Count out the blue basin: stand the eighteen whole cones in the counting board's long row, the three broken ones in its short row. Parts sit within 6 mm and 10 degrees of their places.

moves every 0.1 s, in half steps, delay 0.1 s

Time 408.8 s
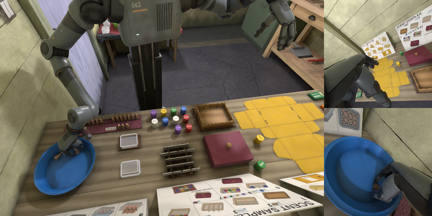C551 R396678319500600501417501444009t516528624i525564625m506544574r487540567e377598408 L613582400500600500449500586096t517513622i529394623m506393625r482393621e594583494

hold
Rt500506500i499494500
Rt501502499i500497499
Rt501504498i499495498m500500499r500500498
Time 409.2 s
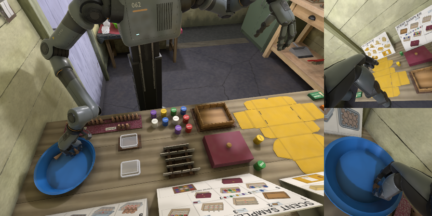C551 R396677319500600501417501444004t516532624i525561626m506544574r487540567e377598408 L613582400500600500449500586096t517513622i529394623m506393625r482393621e594583494

Rm500500497r500500497
Rt501505499i500495499
Rm500500497r500500497
hold
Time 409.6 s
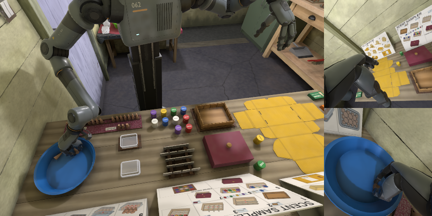C551 R396678319500600501417501444003t516532623i525561625m506544572r487540564e377598408 L613582400500600500449500586096t517513622i529394623m506393625r482393621e594583494

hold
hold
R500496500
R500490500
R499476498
